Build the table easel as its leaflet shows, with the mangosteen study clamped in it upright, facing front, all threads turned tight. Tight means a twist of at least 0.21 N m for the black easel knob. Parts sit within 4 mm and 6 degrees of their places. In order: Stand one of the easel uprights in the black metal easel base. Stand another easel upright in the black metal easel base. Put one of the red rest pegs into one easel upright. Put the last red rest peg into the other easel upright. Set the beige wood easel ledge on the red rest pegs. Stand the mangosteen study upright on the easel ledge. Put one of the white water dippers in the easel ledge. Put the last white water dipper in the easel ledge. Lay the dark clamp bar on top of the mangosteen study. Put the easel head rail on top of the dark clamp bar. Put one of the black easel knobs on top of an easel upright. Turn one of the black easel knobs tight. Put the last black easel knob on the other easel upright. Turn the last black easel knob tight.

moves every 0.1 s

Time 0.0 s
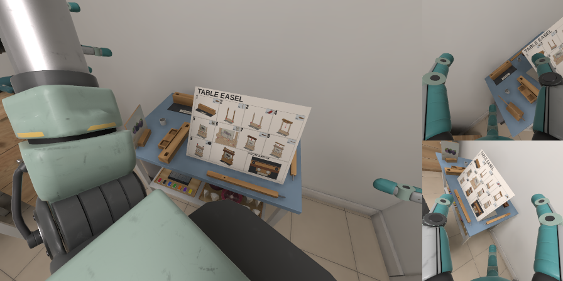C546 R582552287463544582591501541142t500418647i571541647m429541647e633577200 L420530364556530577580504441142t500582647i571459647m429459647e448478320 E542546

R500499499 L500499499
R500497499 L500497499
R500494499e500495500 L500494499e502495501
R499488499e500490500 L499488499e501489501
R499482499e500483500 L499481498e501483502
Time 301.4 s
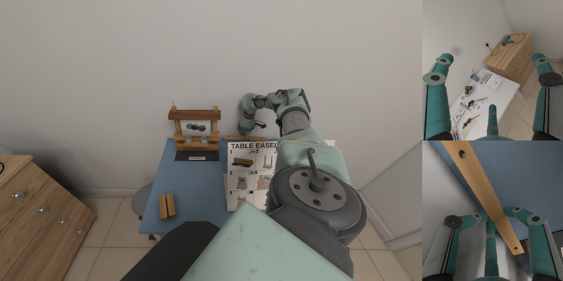C543 R549652427501599510414506449025t500480645i529514647m491501647e563563359 L367531150423530556560504580142t500582647i571459647m429459647e411479177 E452543

R500473484500490498500
R500461477500485497500
R498451471500483497500
R495446467500483497500
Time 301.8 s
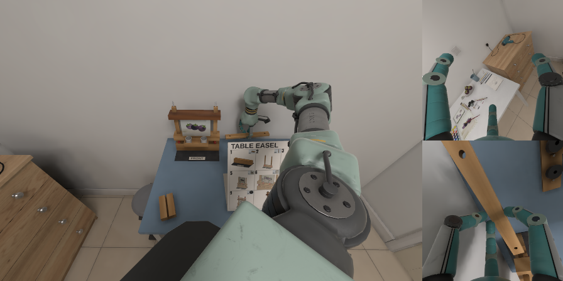C543 R549640420502599511424508436025t500480645i529514647m491501646e574557355 L367531150423530556560504580142t500582647i571459647m429459647e411479177 E452543

R491445465500486497500
R486446464500488498500
R481449464500492498500
R477451464499495499500
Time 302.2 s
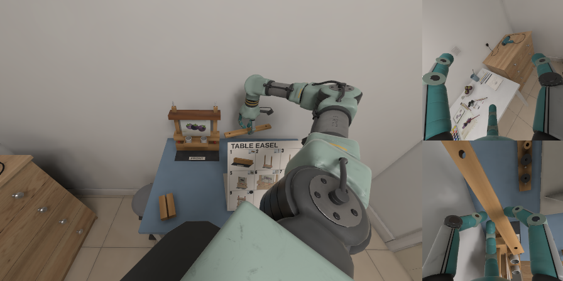C543 R544622408503599512433511426025t500480645i529514647m491501646e586555348 L367531151423530556560504580142t500582647i571459647m429459647e411479178 E452543

R472454464
R468456465498500501500
R462459467498503501500
R458460470497505502500
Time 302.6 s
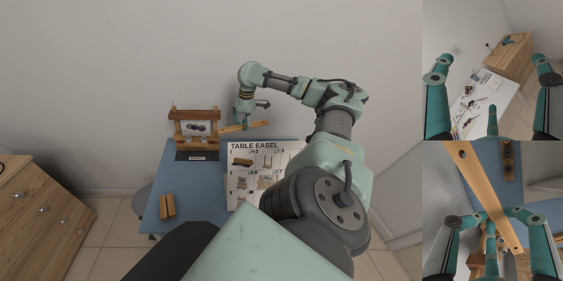C543 R533608397502599511433510427025t500480645i529514647m491501646e588553347 L367531151423530556560504580142t500582647i571459647m429459647e411479178 E452543

R454461473497508502500
R453462477497509502500
R450462482497511502500e466478519
R449461487497511502500
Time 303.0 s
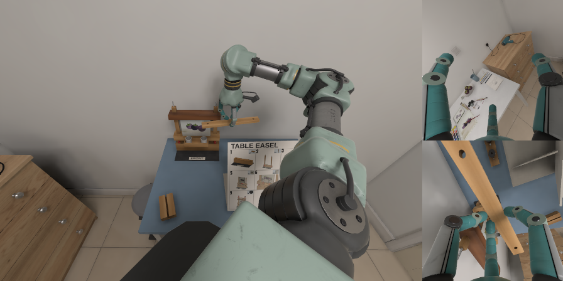C543 R517595390501600508425506434025t500480645i529514647m491501646e579549352 L367531151423530556560504580142t500582647i571459647m429459647e411479178 E452543

R449460494497512502500
R449460499496511502500
R449463506497510502500
R449467512498509501500
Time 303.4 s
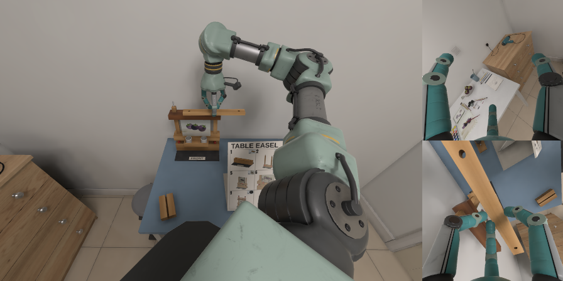C543 R499582390500600504417502444025t500480645i529514647m491501646e564539358 L367531150423530556560504580142t500582647i571459647m429459647e411479178 E452543

R448477516500506500500
R449488518502504499500
R456503515503501499500
R465512511504500499500
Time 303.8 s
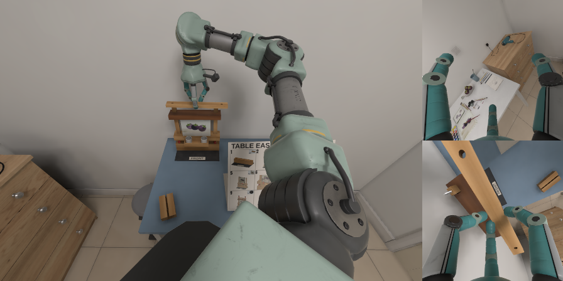C543 R483579396501600505414504448025t500480645i529514647m491501646e546532362 L367531150423530556560504580142t500582647i571459647m429459647e412479177 E452543

R479515506503499499500
R490511502
R498506500501499500500
hold
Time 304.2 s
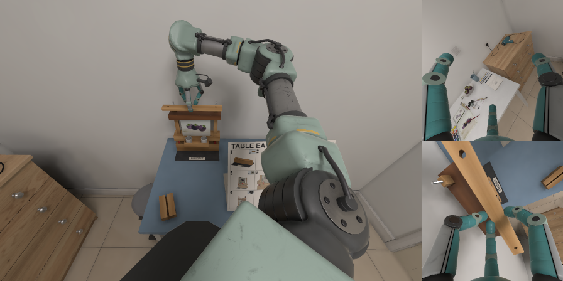C543 R478583397502600507415506448025t500480645i529514647m491501646e540534363 L367531150423530556560504580142t500582647i571459647m429459647e412479177 E452543

hold
hold
hold
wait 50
R501499504
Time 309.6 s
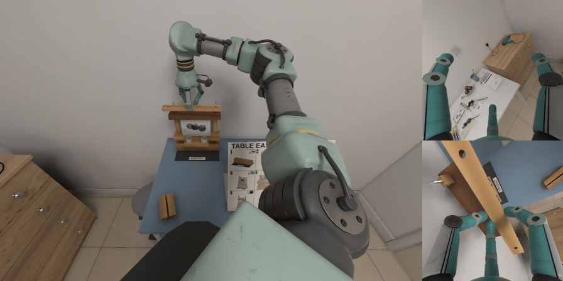C543 R478584397502600507415506447025t500480645i529514647m491501646e540534363 L367531150423530556560504580142t500582647i571459647m429459647e412479177 E452543

R501499510
R501499518
R501498523499500500500
R502498527
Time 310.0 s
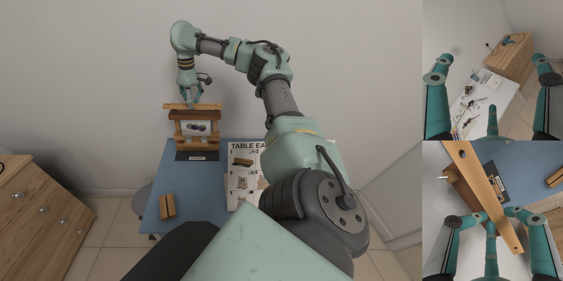C543 R478584402502600507415505447025t500480645i529514647m491501646e538535363 L367531150423530556560504580142t500582647i571459647m429459647e412479177 E452543

R502498528499500500500
R502498528
R502498527
R502498523500500500500
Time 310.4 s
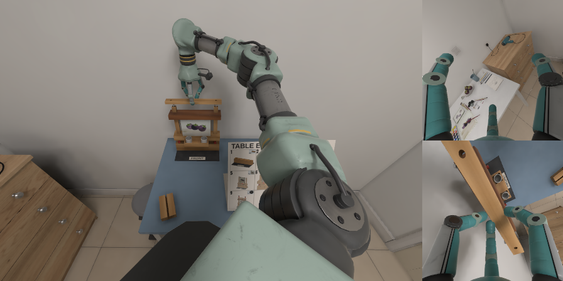C543 R479584412502600505415505447025t500480645i529514647m491501646e530536363 L367531150423530556560504580142t500582647i571459647m429459647e412479177 E452543

R501498518
R501499510
hold
hold
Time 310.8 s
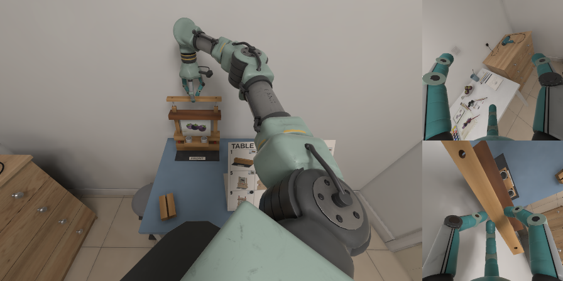C543 R479584417502600505415505447025t500480645i529514647m491501646e525536363 L367531150423530556560504580142t500582647i571459647m429459647e412479177 E452543

R501498499
hold
hold
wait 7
R501499498501499501500
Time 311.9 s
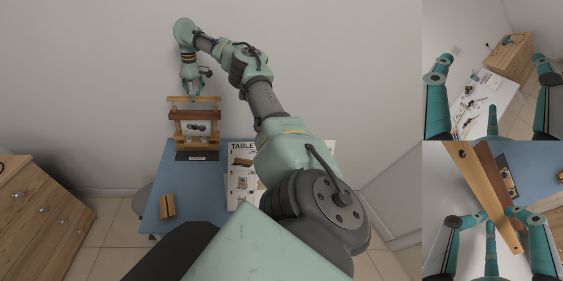C543 R479584417502600506415505447025t500480645i529514647m491501646e525536363 L367531150423530556560504580142t500582647i571459647m429459647e412479177 E452543

R500500498502498501500
R501501498
R502502498
R502503499
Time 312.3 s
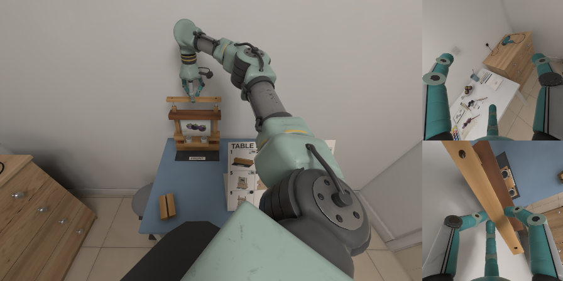C543 R479584417501600507416505446025t500480645i529514647m491501646e527537363 L367531150423530556560504580142t500582647i571459647m429459647e412479177 E452543

R502503499
R501502499
R502502498 L501499499
R501503498
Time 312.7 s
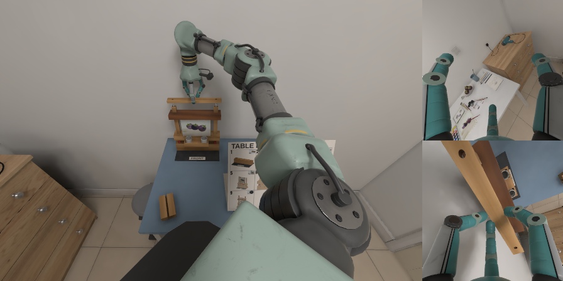C543 R479586417501600507416505446025t500480645i529514647m491501646e528538363 L367531150423530556560504580142t500582647i571459647m429459647e412479177 E452543

R501504499
hold
hold
hold
